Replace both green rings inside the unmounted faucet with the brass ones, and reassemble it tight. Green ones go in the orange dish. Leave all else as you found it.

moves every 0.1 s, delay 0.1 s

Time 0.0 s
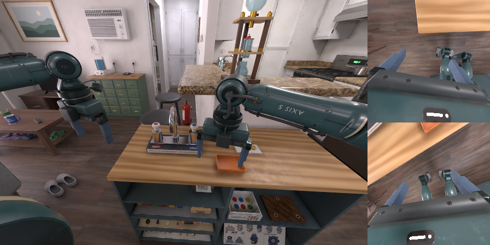C531 R527581319500600500595500468110e591536281 L428569332501600501595500468110e379523276

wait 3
L499501499500499499500
L499502499500499497500
L498503499499499496500e496509497
L498503498499499495500
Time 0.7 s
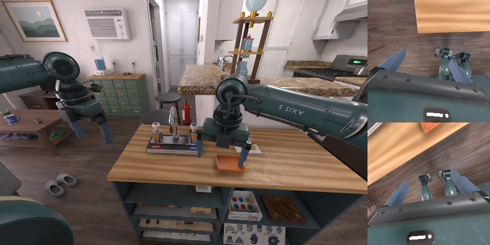C531 R527581319500600500595500468110e591536281 L428569332503600501595497469110e378525276

L500504498499498495500e495511496
L501505498499499494500e495514497
L502506498499499493500e495518498
L505507498498500492500
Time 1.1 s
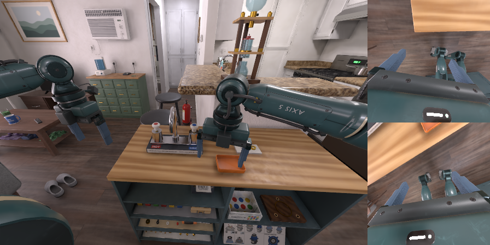C531 R527581319500600500595500468110e591536281 L428571331511599499595489471110e376530274

L508507499498501491500
L511507499498502491500e497524503
L515506499498503491500e500526508
L519506500498504491500e502527511
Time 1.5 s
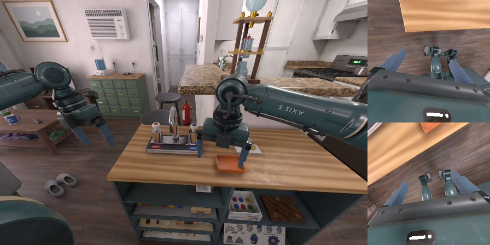C531 R527581319500600500595500468110e591536281 L432574331524597496592476470110e374539275

Re500500499 L523505500498505491500e505526514
L526504500498507491500e507525518
L530500501499509492500e510521522
L533499501499511493500e513517525
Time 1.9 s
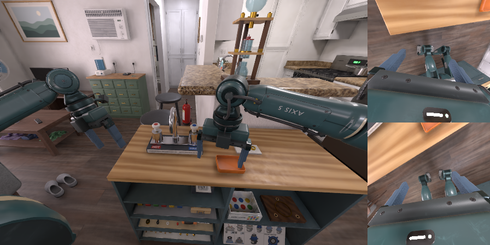C531 R527581319500600500595500468110e591537281 L442576331536593491585463463110e376550281

L536496500500512494500e515513526
L536493499501513496500e518509528
L537491497502513497500e520503529
L536489496502514499500e521497529
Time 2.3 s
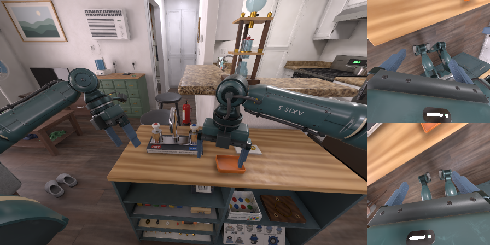C531 R527581319500600500595500468110e591536281 L457574330540590484575458448110e383556292

L535488495503514501500e523492529
L533486495504514502500e523487527
L531486494504513503500e525484526
L528486494505512505500e524480523
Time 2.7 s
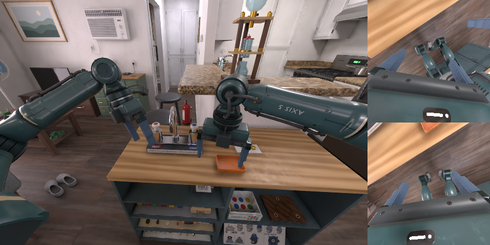C531 R527581319500600500595500468110e591536281 L471568328535592481563462432110e392552304

Re500497500 L525486493506512506500e523476519
L521487493507511507500e523473516
L518488493507509508500e521475513
L515488494506508508500e521472510
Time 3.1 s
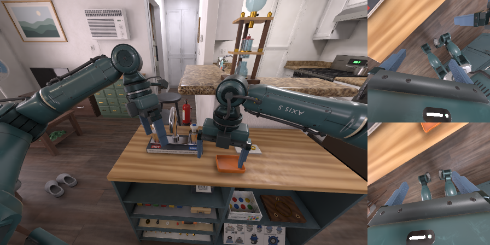C531 R527581319500600500595500468110e591536281 L481563325523596485554474420110e402543312

L512489495506507508500e518473507
L510490496506506507500e516474504
L508491496506505507500e514476502
L506492497506504507500e512479501
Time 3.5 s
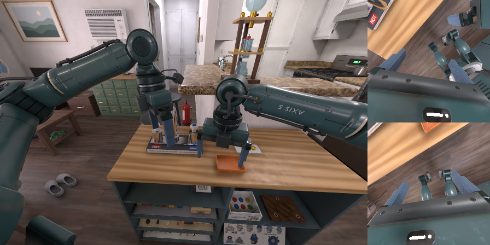C531 R527581319500600500595500468110e591536281 L485559323510599492548488413110e410532316

L504493498505503506500e510482500
L503494499504502505500e508485499
L502496499503501503500e506488498
L501497499502501502500e504492499
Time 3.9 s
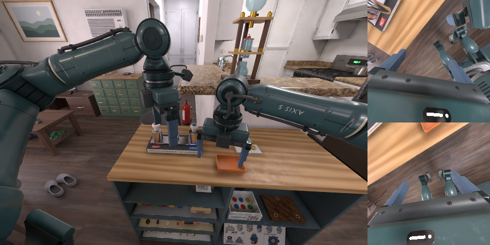C531 R527581319500600500595500468110e591536281 L487556322502600498545498411110e414524316

Le502495499
L500500500501500501500
hold
L500499500500500500500
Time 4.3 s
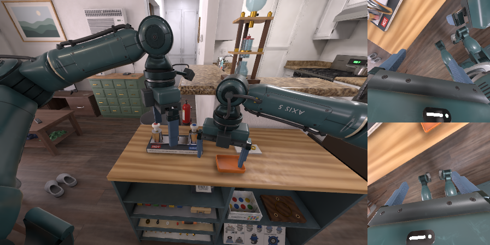C531 R527581319500600500595500468110e591536281 L487556322500600500545500411110e415522315

hold
L500500500
R499500500500501501500
R497502498499502503500
R494503496498503506500
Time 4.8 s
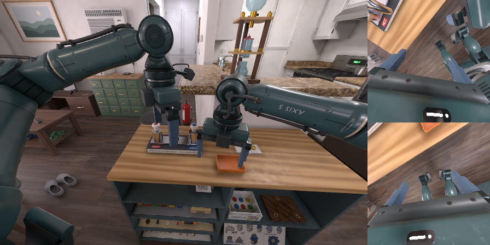C531 R527581319500600500595500468110e591536281 L487555322500600500545500411110e415522315

R492504494497505508500e507505497
R489505492495508511500e507505497
R486505490493511514500e511508495
R483504489492513517500e513512494
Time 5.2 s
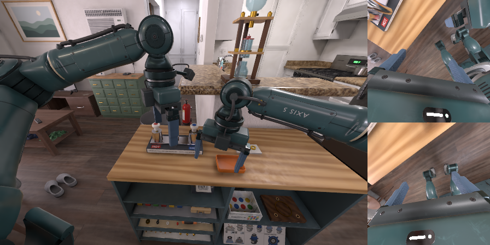C531 R524582317488599496591509460110e593538280 L487555322500600500545500411110e415522315

R481501488490515519500e515512492
R479499486488518521500e517514490
R478495486485521523500e516515490
R478490487481523524500e517517488
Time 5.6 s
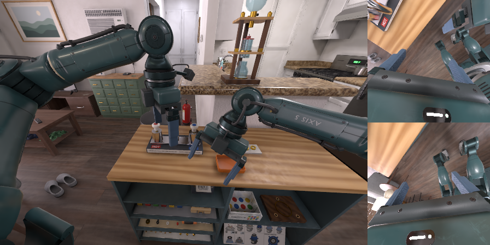C531 R516583312461591488576524439110e599543277 L487555322500600500545500411110e415522315

R479484490478525526500e520517485
R481479493475528527500e520518483
R485474498471530528500e520520481
R490468504468530528500e520519479
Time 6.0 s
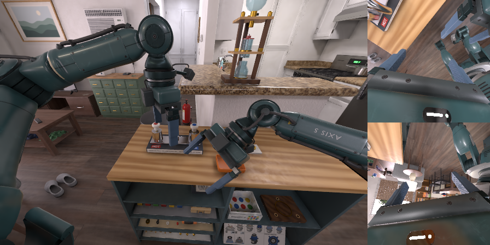C531 R507577308427566485538522410110e607550271 L487555322500600500545500411110e415522315

R496465511465530529500e519514479
R501459520464531530500e517509480
R506454530463531530500e514505483
R512449538463529530500e510498488
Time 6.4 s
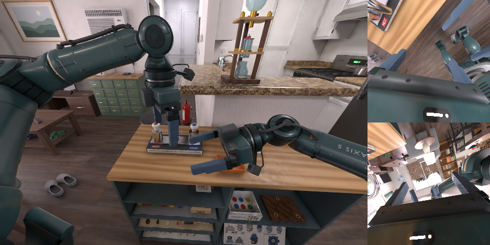C531 R505562312403526502493481402110e615555263 L487555322500600500545500411110e415522315

R517449544464528530500e507493492
R523452549465528530500e506490494
R528459549465527529500e502488498
R535469549463527528500
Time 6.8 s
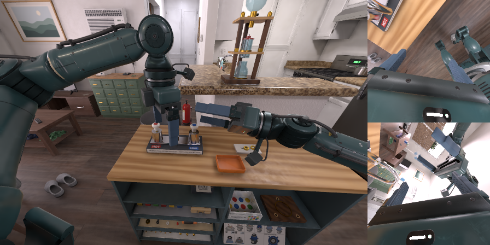C531 R510544327406497533478434428110e618553259 L487555322500600500545500411110e415522315

R539480546463527528500
R542493541463527527500e502487497 Le500500500
R542503534463526525500e501486498 Le500500500
R540510526462525522500e500482498
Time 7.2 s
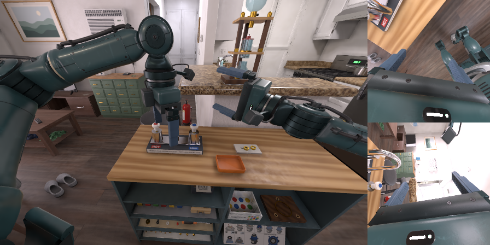C531 R527533348433491574498401486110e619547258 L487556322500600500545500411110e415522315

R537516517463525519500
R533521507464524517500
R529523498465523515500
R526525488466522513500
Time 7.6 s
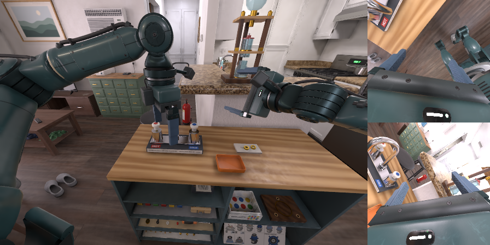C531 R543538356462520590530410533110e619538257 L487555322500600500545500411110e416521315

R524525479467521511500e498479497
R523525470467520509500e500480494
R522523464468519508500e500482493
R520522458468519507500
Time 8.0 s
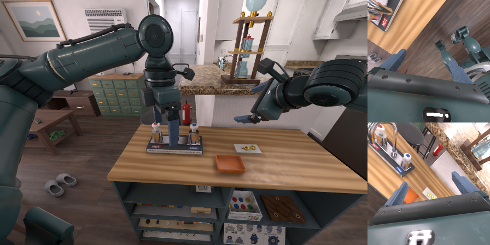C531 R552548350480553583555436554110e618531255 L487555322500600500545500411110e415522315

R519518454470518506500
R516514452472516504500
R514510451473514503500
R511506452475512502500
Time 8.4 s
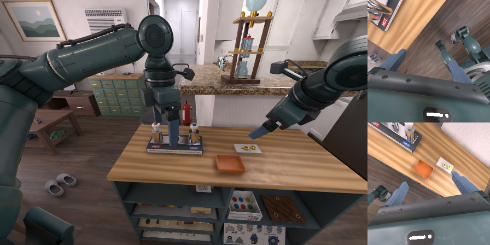C531 R561556329493585552577471557110e619526252 L487555322500600500545500411110e415522315

R510502455478510501500e502492492
R509499458480508500500e501491492
R508498462482507499500
R506497467485505499500
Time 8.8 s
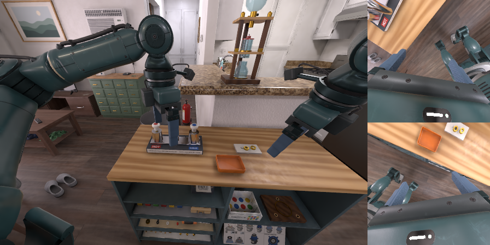C531 R565558310497597523586490551110e620523249 L487555322500600500545500411110e415522315

R505496473488504499500
R505496478490503499500
R504497484492502499500
R502498489494501499500
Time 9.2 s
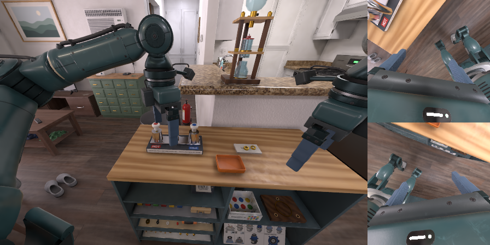C531 R567556298499600505589498546110e621522247 L487555322500600500545500411110e415522315

R501499494497501500500
hold
hold
hold
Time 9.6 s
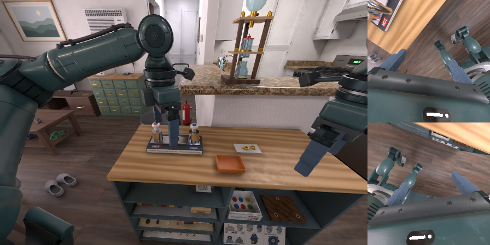C531 R568555295500600500589500545110e621521246 L487555322500600500545500411110e415522315

B501501502
B507506510
B515514522
B523523535
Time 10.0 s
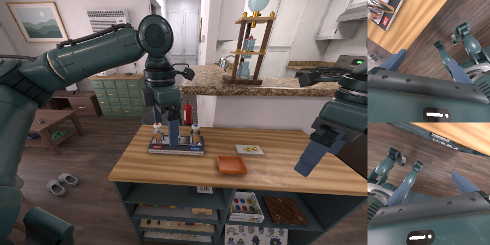C531 R568555296499600500589500545110e621521245 L487555322500600500545500411110e416522316

B529530544
B533533550
B534534551
B532532548
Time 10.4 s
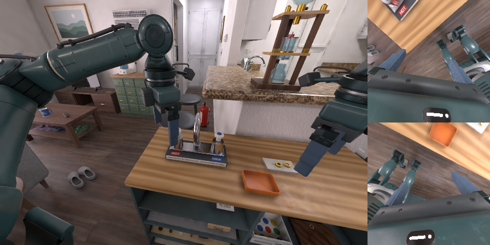C531 R568555295500600500589500545110e622521241 L487555322500600500545500411110e418522314

B528528542
B521521532
B512512519
hold
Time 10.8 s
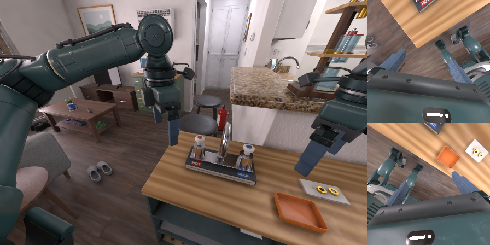C531 R568555295500600500589500545110e622521244 L487555322500600500545500411110e417522314

hold
hold
hold
hold
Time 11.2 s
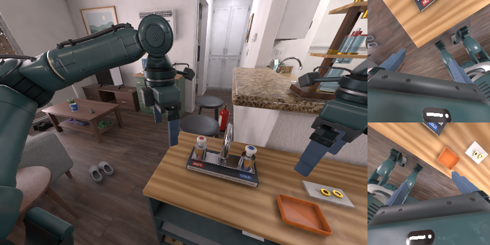C531 R568555295500600500589500545110e620521246 L487555322500600500545500411110e415522315

hold
R500500500
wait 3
R500503519 L512504515
R500507539500500500460 L524508531500500500460
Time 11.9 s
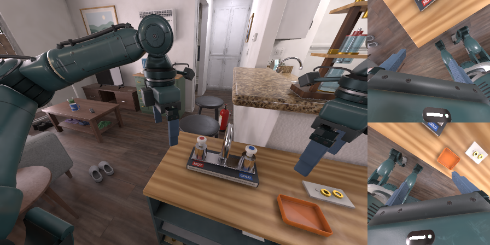C531 R568555295500600500589500545110e621521246 L487555322500600500545500411110e415522315

R500515549500500500460 L530515539500500500460
R500519546500500500460 L528519537500500500460
R500523542500500500460e485507524 L526523533500500500460
R500526542 L526527533
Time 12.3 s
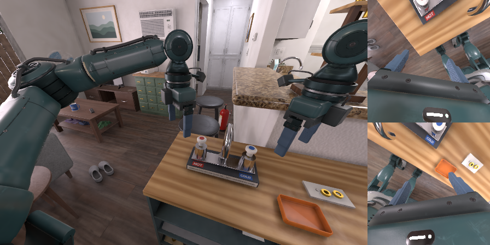C531 R568559310500600500589500545096e615523257 L496559334500600500545500411096e427524320

R500529541 L526530532e528510508
R500530540 L525531531e528511507
R500531538501501500500 L523531530e528513506
R500531537 L522532529501501500500
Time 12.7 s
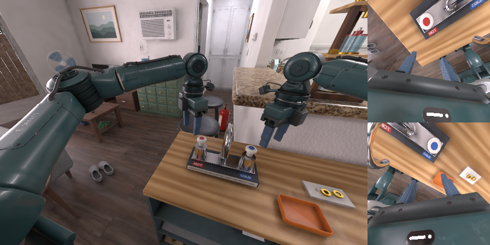C531 R568572329500600499589501545060e608528267 L508572349500600499545499411060e439528324

R500527531 L519528525
R500520522 L514520518
R500510511 L507511509
R500503504 L502504503
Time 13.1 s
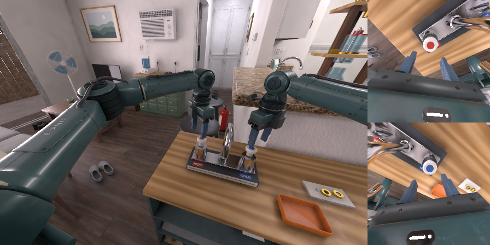C531 R568583342500600499590501544060e601533274 L516583359499600500544500410060e450534325

hold
R500500500
R500503501 L501501500
R500514504 L506510500500500499500
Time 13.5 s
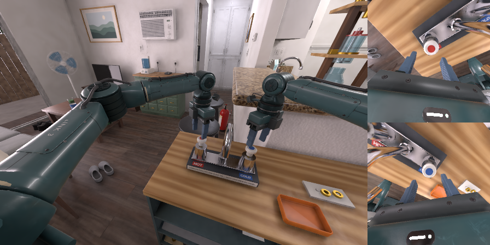C531 R568584343500600500590500544060e600534275 L517584360500600500544500410060e450535326

R500526507 L511520501500500498500
R500530506 L509526501
R500527503e500510501 L503525501
R500520500 L500520500
